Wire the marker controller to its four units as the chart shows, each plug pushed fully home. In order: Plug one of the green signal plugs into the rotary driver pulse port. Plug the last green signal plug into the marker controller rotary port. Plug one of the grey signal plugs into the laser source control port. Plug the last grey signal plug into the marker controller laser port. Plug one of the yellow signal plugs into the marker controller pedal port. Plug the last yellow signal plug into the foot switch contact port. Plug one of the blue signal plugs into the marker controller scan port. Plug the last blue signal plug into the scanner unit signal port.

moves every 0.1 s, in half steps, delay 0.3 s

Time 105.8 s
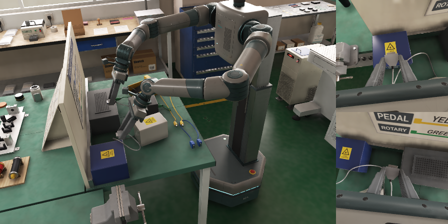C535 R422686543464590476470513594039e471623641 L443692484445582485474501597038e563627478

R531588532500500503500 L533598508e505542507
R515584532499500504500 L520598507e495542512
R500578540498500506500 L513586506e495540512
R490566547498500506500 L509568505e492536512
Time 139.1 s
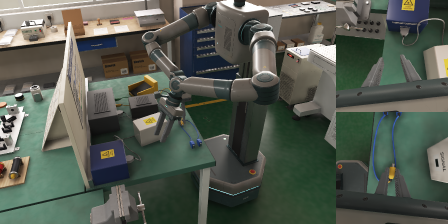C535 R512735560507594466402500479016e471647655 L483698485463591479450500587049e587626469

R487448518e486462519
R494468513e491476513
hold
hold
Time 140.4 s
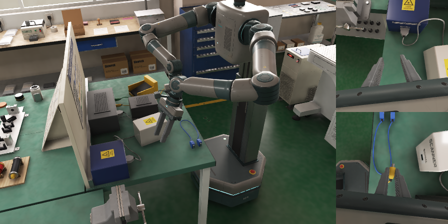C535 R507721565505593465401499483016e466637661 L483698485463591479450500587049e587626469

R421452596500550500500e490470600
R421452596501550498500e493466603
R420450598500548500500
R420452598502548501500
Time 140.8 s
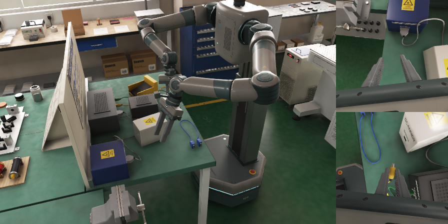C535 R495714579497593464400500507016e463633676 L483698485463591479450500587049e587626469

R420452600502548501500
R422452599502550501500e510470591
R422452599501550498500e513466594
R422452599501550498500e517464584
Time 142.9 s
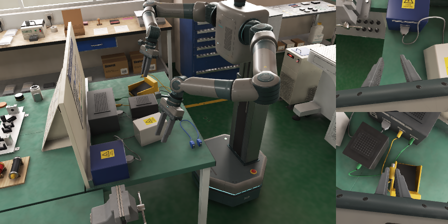C535 R457692627472594479439500579016e471617725 L486699486464591479450501587049e589626470

B448505502
B459504502
B474503501
hold
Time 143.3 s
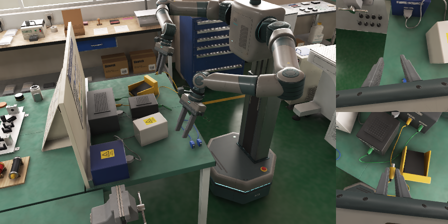C535 R482690632471593478439499579016e491617730 L511697491463590478450500586049e611626475

R494504500
hold
hold
hold
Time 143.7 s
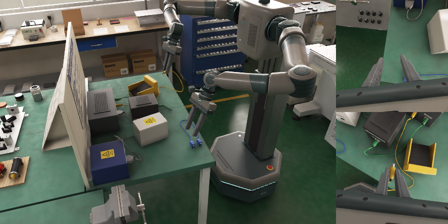C535 R490690634471593478439500579016e502617732 L519697493463590478450500586049e622627478

hold
hold
hold
hold
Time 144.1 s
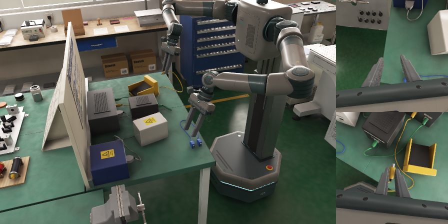C535 R489691633472593478439500579016e502617733 L518698493464591478449501586049e622626478

hold
hold
hold
R500510518
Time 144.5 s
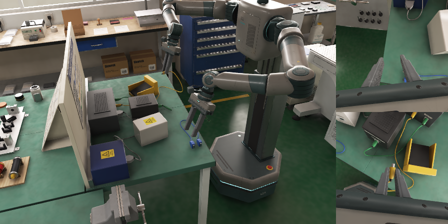C535 R489691633472593478439500579016e502617732 L518698493464591478449500586049e622626478

R494526537
R489548565
R483562586
R481572600
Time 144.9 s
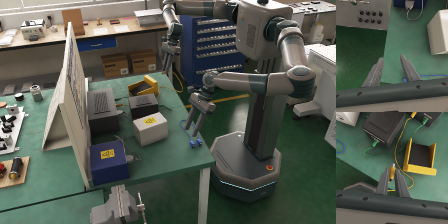C535 R489692635472593478439500579016e502617733 L519698493464591478449500586049e623626478

R482576606e551528587
R480578608
R480578605
R481580592500502500500
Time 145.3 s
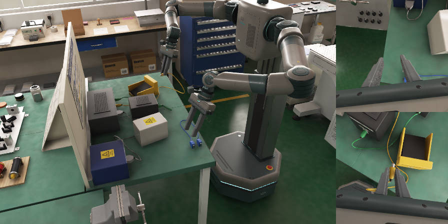C535 R486701646472593478439500579016e508623745 L518698493464591478449500586049e623626478

R484580573
R486572543
R490558521
R495534503e492510488
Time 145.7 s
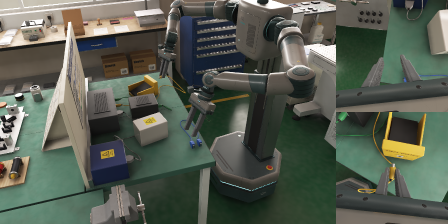C535 R482716665472593478439500579016e517627758 L519698493464591478449500586049e622626478

R500516500e492502491
R501502498
hold
hold
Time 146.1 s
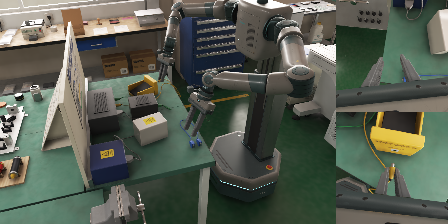C535 R480725669472593478439500579016e519631760 L518698493464591478449501586049e622626478

hold
hold
hold
R501498498
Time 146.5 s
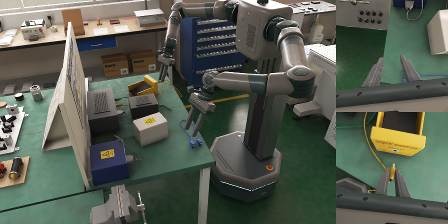C535 R480725669472593478439500579016e519631760 L518698493464591478449501586049e622627478

R503498497
hold
hold
hold
R488502492
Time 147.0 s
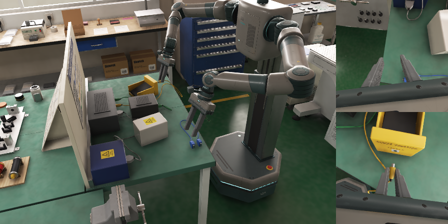C535 R480725668472593478439500579016e518631760 L518698493464591478449501586049e622627478

R475508483
R464512474
R463512473500502500500
R467508477
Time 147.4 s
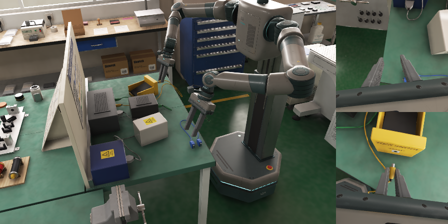C535 R480726668472593478439500579016e518631759 L518698493464591478449501586049e622627478

R475502480
R479500484
R481498486
R481498486
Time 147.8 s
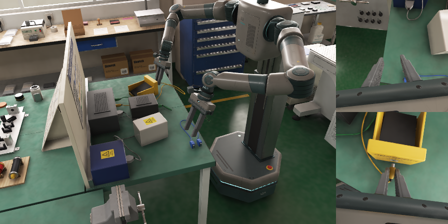C535 R473728663472594479440500580016e515633754 L518698493464591478449501586049e622627478

R479498484
hold
hold
hold
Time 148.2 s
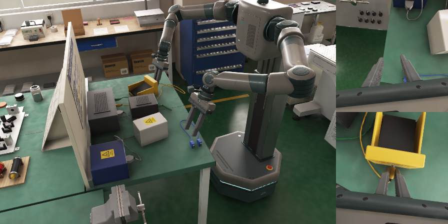C535 R470728661472594479440500580016e513633751 L519697493463590478450501586049e622626478

R492498493
hold
hold
R500498497
R506498502
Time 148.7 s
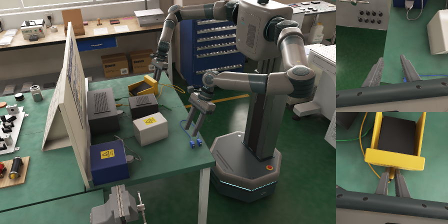C535 R469728661473594479440500580016e512633750 L519698493464591478450501586049e622627478

hold
hold
hold
R506498502500500500512
hold
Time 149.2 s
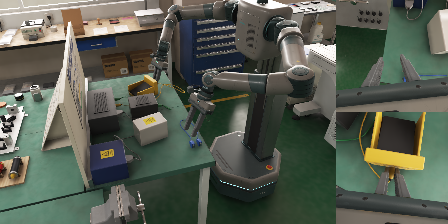C535 R469728661472594479440500580016e512633751 L518698493464591478449501586049e622627478

hold
R502498501
R502494501
R503480503e499486502
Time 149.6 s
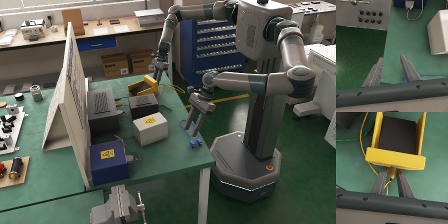C535 R470728661472593479440500580028e513633751 L519698493464591478449501586049e623626478

R507458504500498500500e501472508
R512432508500494500500
R518412507500486500500
R520398499500480500500
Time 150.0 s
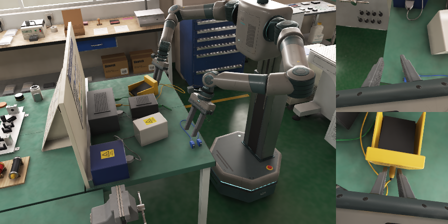C535 R470727661472593479440500580028e513633751 L518698493464591478449501586049e622626478

R520396483501474498500
R515416447501470498500
R511444414501468498500e459474440
R508470387501468498500e444482412
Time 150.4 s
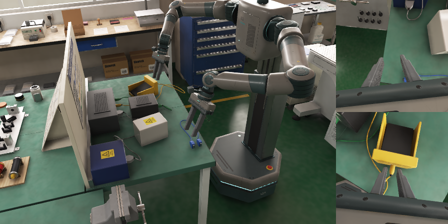C535 R472714662473593477435500576028e515626755 L519698493464591478449500586049e622626478

R506484378501468498500
R505490379500470500500
R505494388498474499500
R505494409497480500500
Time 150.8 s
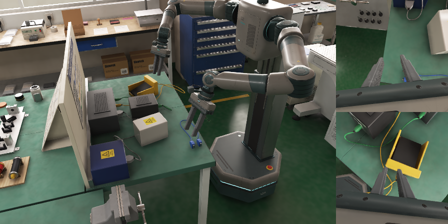C535 R474704653477594473424500565028e510621749 L519698493464591478449501586049e622627478

R505496433500484500500
R503496463
hold
hold
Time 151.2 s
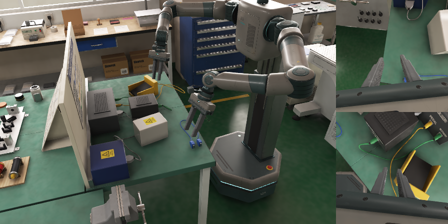C535 R474702633482594471414500552028e502621733 L518698493464591478449501586049e622626478

hold
hold
hold
R503500503
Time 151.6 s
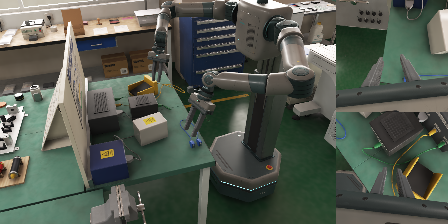C535 R475702626484594470412500547028e501621729 L518698493464591478449500586049e623626478

hold
R502500504
hold
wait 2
B500500501
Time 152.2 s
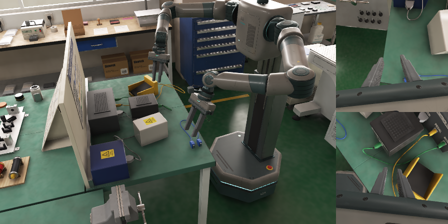C535 R475702626484594470412500547028e501621729 L519698493464591478449500586049e623626478

B500501508
B501502520
B502504536
B503505549
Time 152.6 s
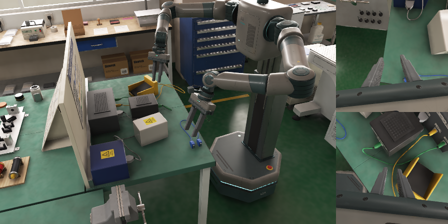C535 R475702626484594470412500547028e501621729 L519698493464591478449500586049e623626478

R504498495500500500500 B503506561
B504507569
B504508574
B504508576
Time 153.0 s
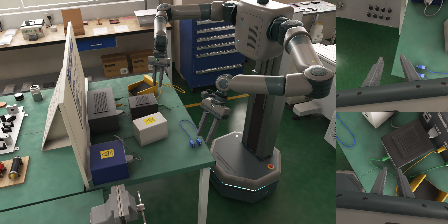C535 R478702606488594468407500537028e493621714 L536698478467591474440501580049e638626475

B503508574
B503507569
B503506561
B503505550
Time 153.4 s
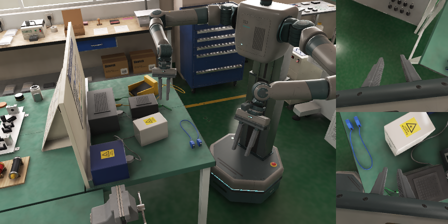C535 R490702568495594466401500516028e482621679 L574698456473591468424500565049e673626475

B502504536
B501502521
hold
hold
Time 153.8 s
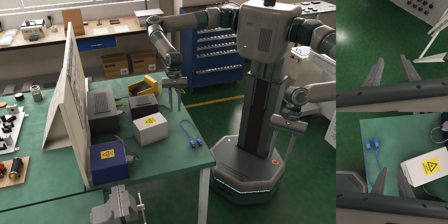C535 R504702542500594466400500500028e478621647 L606698445478591464415500552049e703626481

hold
hold
hold
R513508488500494500496
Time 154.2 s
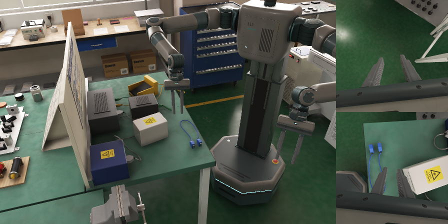C535 R506702538501594466400500497028e478621640 L610698444479591463413500550049e708626483

R524520473500488500489
R541536453500478500500
R552546437500472500496
R561552431500468500500
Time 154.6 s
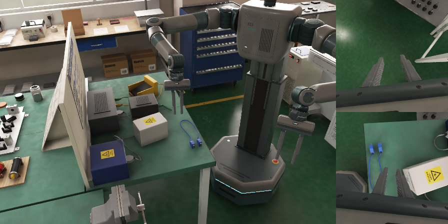C535 R507703537502594466400500496017e478621640 L611698444479591463413500550049e708626483

R559552429500468500500
R550542443499472502500
R537530458499480502500e522518447
R521516479497488500500
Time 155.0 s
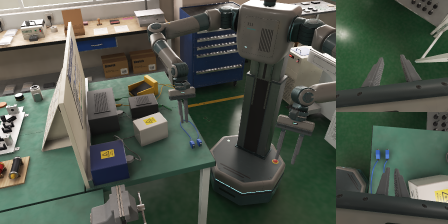C535 R516711527507594467402500480013e481626629 L610698444479591463413501550049e708626483

hold
hold
R500498503500500500500
hold
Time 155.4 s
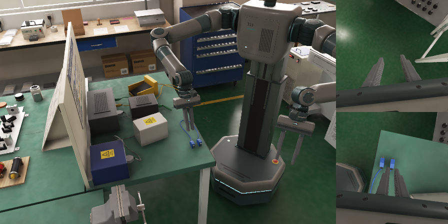C535 R522716520511594468405500469013e485630619 L611698444479591463413500550049e708626483

hold
R505508488
R511518472
R517530456
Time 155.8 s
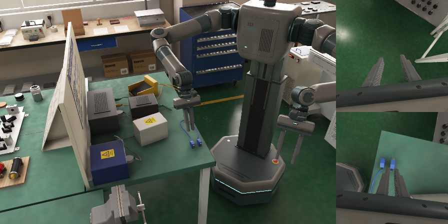C535 R522716520511594468405500468013e485630619 L611698444479591463413500550049e708626483

R519536448
R515542455
R512546471
R506544487
